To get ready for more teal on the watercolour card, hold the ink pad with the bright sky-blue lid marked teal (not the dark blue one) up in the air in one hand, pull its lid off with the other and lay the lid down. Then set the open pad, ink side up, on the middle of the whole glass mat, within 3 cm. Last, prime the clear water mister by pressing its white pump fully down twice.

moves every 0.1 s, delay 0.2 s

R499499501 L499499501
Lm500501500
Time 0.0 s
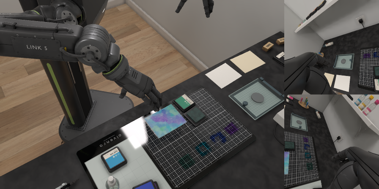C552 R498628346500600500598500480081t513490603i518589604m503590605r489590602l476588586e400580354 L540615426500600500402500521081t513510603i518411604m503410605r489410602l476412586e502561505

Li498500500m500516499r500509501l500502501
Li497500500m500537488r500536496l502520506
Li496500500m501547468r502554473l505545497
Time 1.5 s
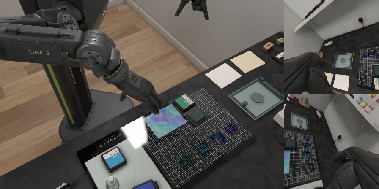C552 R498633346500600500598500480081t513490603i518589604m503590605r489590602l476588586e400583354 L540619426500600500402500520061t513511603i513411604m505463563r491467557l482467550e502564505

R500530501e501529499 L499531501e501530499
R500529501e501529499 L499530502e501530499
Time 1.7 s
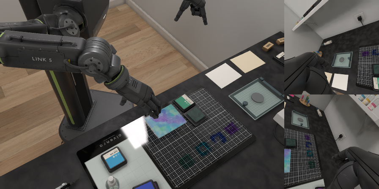C552 R498638346500600500598500480081t513490603i518589604m503590605r489590602l476588586e400587354 L540624426500600500402500520061t513511603i513411604m505463563r492467556l482467550e502568505

R499527502e501529499 L499528502e500529499
R499527502e500529499 L500528502e500529499
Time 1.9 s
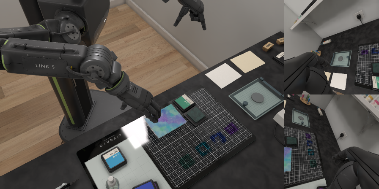C552 R498643346500600500598500480081t513490603i518589604m503590605r489590602l476588586e400592354 L540629426500600500402500521061t513511603i513411604m505463563r492466556l482467550e502573505

R499527502e500529499 L500528501e500529499
R499528501e501529499 L499528501e500529499
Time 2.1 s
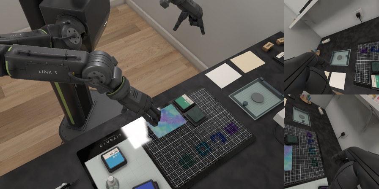C552 R498647346500600500598500480081t513490603i518589604m503590605r489590602l476588586e401597354 L540634426500600500402500521061t513511603i513411604m505463563r492466556l482467550e502578505

R499528501e501529499 L499528501e500529499
R499528501e501529499 L499528501e500529499
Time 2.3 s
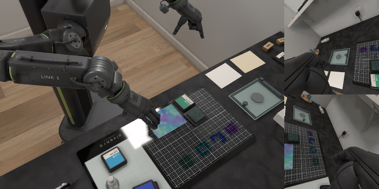C552 R498652346500600500598500480081t513490603i518589604m503590605r489590602l476588586e400601354 L540639426500600500402500520061t513511603i513411604m505463563r492466556l482467550e502582505

R499527501e501529500 L499527501e500529499
R499527501e501529500 L499527501e500529499
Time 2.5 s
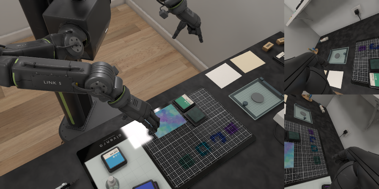C552 R498656346500600500598500480081t513490603i518589604m503590605r489590602l476588586e400606354 L540643426500600500402500521061t513511603i513411604m505463563r492466556l482467550e502586505

R499527501e501529500 L499527501e500529499
R499527501e501529499 L499527501e500529499
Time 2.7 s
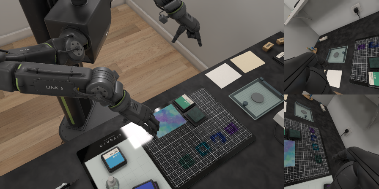C552 R498661346500600500598500480081t513490603i518589604m503590605r489590602l476588586e400610354 L540648426500600500402500520061t513511603i513411604m505463563r492466556l482467550e502591505

R499526501e501529499 L499526501e500529500
R500522501e501528500 L499523502e500528500
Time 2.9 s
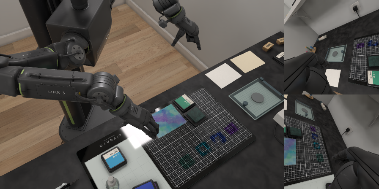C552 R498665346500600500598500480081t513490603i518589604m503590605r489590602l476588586e400615354 L540652426500600500402500521061t513511603i513411604m505463563r492466556l482467550e502596505

R500517501e501523500 L499517502e499523500
Re500515500
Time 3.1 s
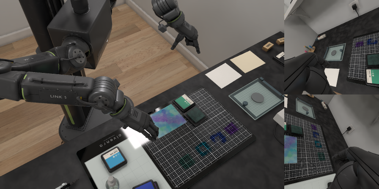C552 R498670346500600500598500480081t513490603i518589604m503590605r489590602l476588586e400619354 L540656425500600500402500521061t513511603i513411604m505463563r492466556l482467550e502600505

hold
L499501501
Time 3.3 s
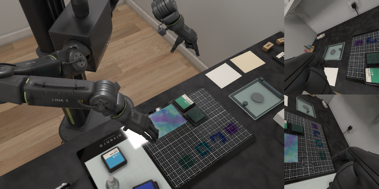C552 R498672346500600500598500480081t513490603i518589604m503590605r489590602l476588586e400623354 L540659426500600500402500521061t513511603i513411604m505463563r492466556l482467550e502604505

hold
hold
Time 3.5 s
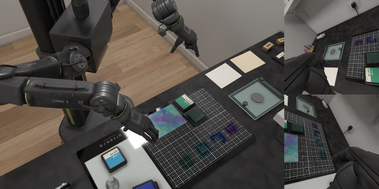C552 R498673346500600500598500480081t513490603i518589604m503590605r489590602l476588586e400625354 L540659426500600500402500521061t513511603i513411604m505463563r492466556l482467550e502606505

R494505500500504500500 L498503498495501501500
R489510498501509499500 L496506494490502503500
R483517496501515499500 L494509490485504505500
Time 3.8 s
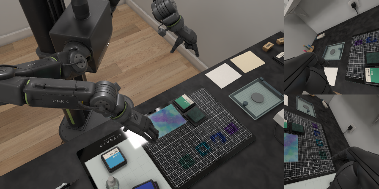C552 R498673346500600500598500480081t513490603i518589604m503590605r489590602l476588586e400625354 L540660426500600500402500521061t513511603i513411604m505463563r492466556l482467550e502606505

R479521494502519498500 L493511486480505507500
R476525494502522498500e488488517 L492513484478506507500
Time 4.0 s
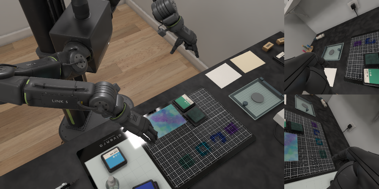C552 R497674345500600500597500477081t513490603i518589604m503590605r489590602l476588586e399624355 L540660425499600497402500521061t513511603i513411604m505463563r492466556l482467550e503606506

R474526493503523498500e487494513 L492514483476506508500
R473527493503523499500e486500509 L491514482476507508500
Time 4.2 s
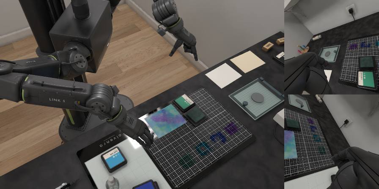C552 R494678344501600501594499467081t513490603i518589604m503590605r489590602l476588586e397622358 L539662422496599487403499524061t513511603i513411604m505463563r492466556l482467550e505608508

R473527493503523499500e487505506 L491515482475507508500
R473527493502524499500e489504505 L491515482475507508500
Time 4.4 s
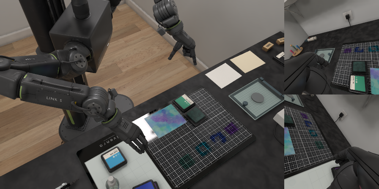C552 R490682343503600502590498456081t513490603i518589604m503590605r489590602l476588586e395621361 L538664419491596475404498527061t513511603i513411604m505463563r492466556l482467550e507610511

R474527493502524498500 L492516482475506508500
R474526493502524498500 L491516482476506508500
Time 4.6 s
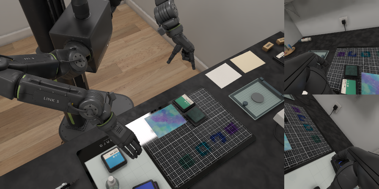C552 R486686342504600504583499445081t513490603i518589604m503590605r489590602l476588586e393621362 L536666415486592463405498531061t513511603i513411604m505463563r492466556l482467550e510613513

R475526494502523498500 L491516482476506508500
R479522495502519499500 L492513485479506507500
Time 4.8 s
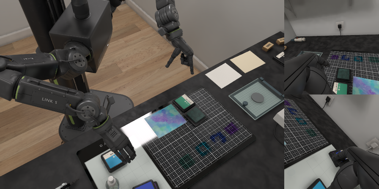C552 R482691340505600505575499434081t513490603i518589604m503590605r489590602l476588586e391622363 L535669412481586452406499535061t513511603i513411604m505463563r492466556l482467550e513616515

R484517496502515499500 L493511489484505506500
R489510498 L495506494490503504500
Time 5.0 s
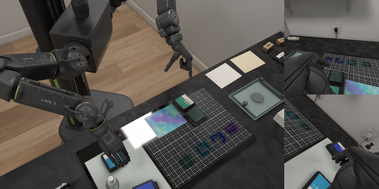C552 R478695339507600505566499425081t513490603i518589604m503590605r489590602l476588586e390622363 L534671408476578442407499538061t513511603i513411604m505463563r492466556l482467550e516619516

R494505499500505500500
L498501499497501501500
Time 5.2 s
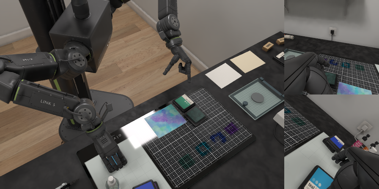C552 R475698338509599506559500419081t513490603i518589604m503590605r489590602l476588586e389623363 L532673406471571435409500541061t513511603i513411604m505463563r492466556l482467550e519624517

L499500500
R499499501
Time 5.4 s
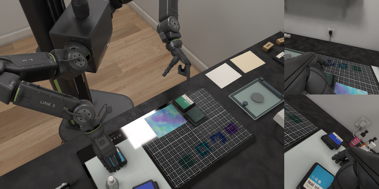C552 R474700338509599506556500417081t513490603i518589604m503590605r489590602l476588586e389624363 L532673405470568433409500542061t513511603i513411604m505463563r492466556l482467550e520626517

hold
hold
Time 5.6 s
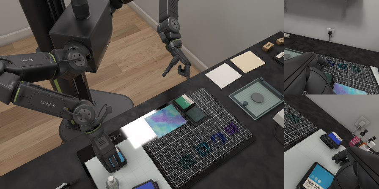C552 R474700338509599506555500417081t513490603i518589604m503590605r489590602l476588586e389624363 L532674405469567433409500542061t513511603i513411604m505463563r492466556l482467550e520627517

hold
R499499501 L499499502
R498498502
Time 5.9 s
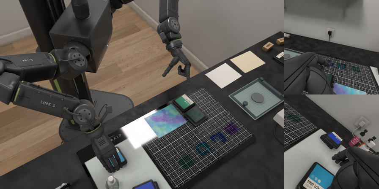C552 R474700338509599505555500417081t513490603i518589604m503590605r489590602l476588586e389624363 L532674405469567432409500542061t513511603i513411604m505463563r492466556l482467550e520627517

hold
L499499502
hold
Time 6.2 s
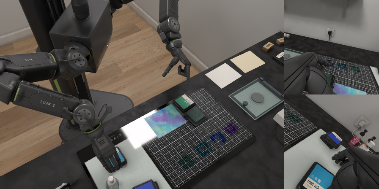C552 R474700338509599505555500417081t513490603i518589604m503590605r489590602l476588586e389624363 L532674405469567432409500542061t513511603i513411604m505463563r492466556l482467550e520627517

hold
R501507502
R502513503
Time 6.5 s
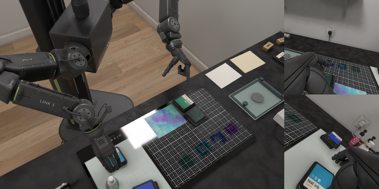C552 R473699338509599505555500417081t513490603i518589604m503590605r489590602l476588586e388624364 L532673405469567432409500542061t513511603i513411604m505463563r492466556l482467550e520627518

R502519504
R501520503
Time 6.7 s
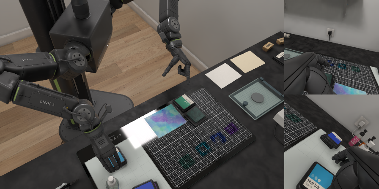C552 R474700338509599505555500417081t513490603i518589604m503590605r489590602l476588586e388624363 L532673405469567432409500542061t513511603i513411604m505463563r492466556l482467550e520627518

R500519502
R499517502
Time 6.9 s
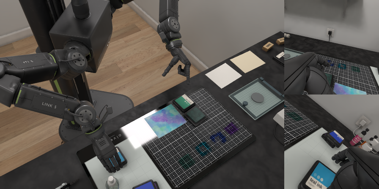C552 R474703339509599505555500417081t513490603i518589604m503590605r489590602l476588586e389626361 L532673405469567432409500542061t513511603i513411604m505463563r492466556l482467550e520627518

R499512502
hold
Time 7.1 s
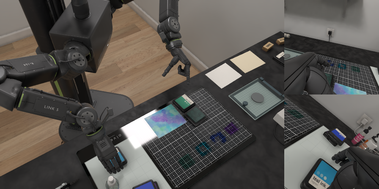C552 R474706339509599505555500417081t513490603i518589604m503590605r489590602l476588586e390628359 L532673405469567432409500542061t513511603i513411604m505463563r492466556l482467550e520627518

hold
R499500501500500500500
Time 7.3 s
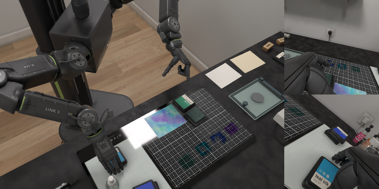C552 R474709339509599505555500417081t513490603i518589604m503590605r489590602l476588586e390629358 L532673405469567432409500542061t513511603i513411604m505463563r492466556l482467550e520627518

hold
hold
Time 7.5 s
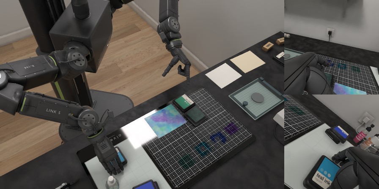C552 R474709339509599505555500417081t513490603i518589604m503590605r489590602l476588586e391629358 L532673405469567432409500542061t513511603i513411604m505463563r492466556l482467550e520627518

Rt500502501i500498501m500497500r500497500l500498501
Rt500508501i500492501m500492500r500492500l500494503
Rt500511501i500488501m500488500r500488500l500492504
Rt500507500i500490500m500489500r500490500
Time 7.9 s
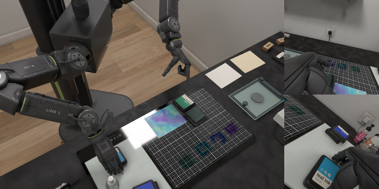C552 R474709339509599506555500417081t513490603i518589604m503589605r489589602l476587586e391629358 L532673405469567432409500542061t513511603i513411604m505463563r492466556l482467550e520627518

Rt500499500i500502500m500495500r500495500l501495502
Rt500512502i500497501m500500501r500499500
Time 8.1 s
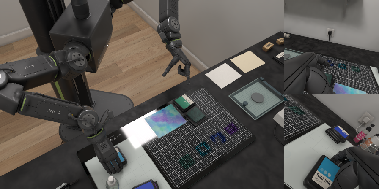C552 R474709339509599506555500417073t513496604i518582606m503582605r490582602l476583588e391629358 L532673405469567432409500542061t513511603i513411604m505463563r492466556l482467550e520627518

Rt500525501i500491501m500498500r500499500
Rt500534499i500484501m500495500r500497500
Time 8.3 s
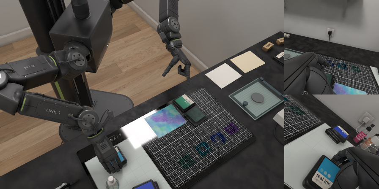C552 R474709339509599506555500417073t513495604i518580605m503579605r489579602l477579590e391629358 L532673405469567432409500542061t513511603i513411604m505463563r492466556l482467550e520627518

Rt500531499m500492499
Rt500529499m500491500
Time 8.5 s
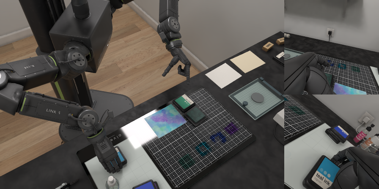C552 R474709339509599506555500417071t513497605i518581606m503581606r489581602l477578590e391629358 L532673405469567432409500542061t513511603i513411604m505463563r492466556l482467550e520627518

Ri499484501
hold
Rr501495501
hold
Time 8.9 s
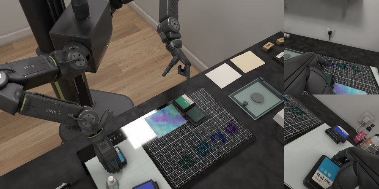C552 R474709339509599506555500417070t513499605i517581605m503581605r489581602l477578590e391629358 L532673405469567432409500542061t513511603i513411604m505463563r492466556l482467550e520627518

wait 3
Rt499529499i500484501m501491500
R499497500 L499499501
R500487501 L498499499
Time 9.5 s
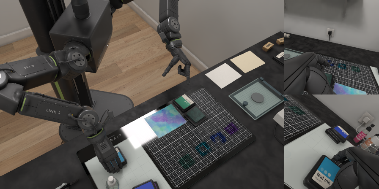C552 R474709339509599506555500417070t513499605i517581605m503581605r489581602l477578590e391629358 L532673405469567432409500542061t513511603i513411604m505463563r492466556l482467550e520627518

R501476502 L497499497e498497494
R508467508502497498500 L495499494
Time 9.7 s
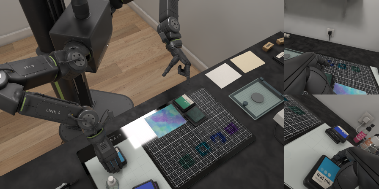C552 R474709339509599506555500417070t513499605i518581605m503581605r490581602l477578590e390629358 L532673405469567432409500542061t513511603i513411604m505463563r492466556l482467550e520627518

R516464514505494496500 L494499492
R527466523508490493500 L493498489
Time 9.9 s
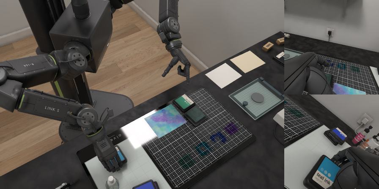C552 R474705339509599506555500417070t513499605i518581605m503581605r490581602l477578590e390628359 L531673404469567433409500542061t513511603i513411604m505463563r492466556l482467550e520627517

R536470529510487491500 L493498486
R541474534511485490500 L492499484
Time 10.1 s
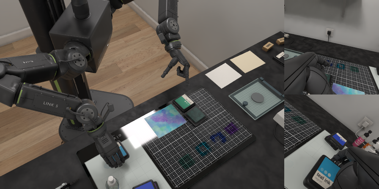C552 R477700341510599509558501419070t513499605i518581605m503581605r490581602l477578590e390625361 L530673403469567433409500542061t513511603i513411604m505463563r492466556l482467550e520627516

R544476536512484489500 L491499483
R545477537513483489500 L490499483
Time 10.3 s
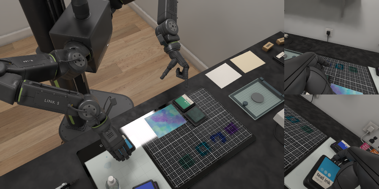C552 R483695346514598515564502423070t513499605i518581605m504581605r490581602l477578590e390625361 L529673400469567433409500542061t513511603i513411604m505463563r492466556l482467550e520626514

R545477537513483488500 L491498483
R545477538513483488500 L491498484
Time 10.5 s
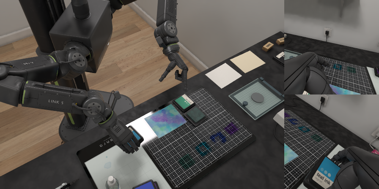C552 R490691352518596522570504429070t513499605i518581605m504581605r490581602l477578590e393626359 L528673397469567433409500542061t513511603i513411604m505463563r492466556l482467550e520627511

R545477537513483488500 L492498486
R545477537513483489500 L493499488
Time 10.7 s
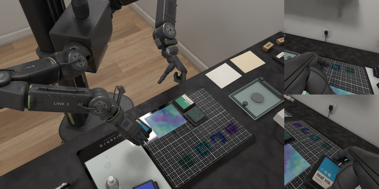C552 R497688358521593531577504436070t513499605i518581605m504581605r490581602l477578590e396629354 L527673395469567433409500542061t513511603i513411604m505463563r492466556l482467550e520627508

R544478536512484489500 L494499491
R537481531510487490500 L496499493
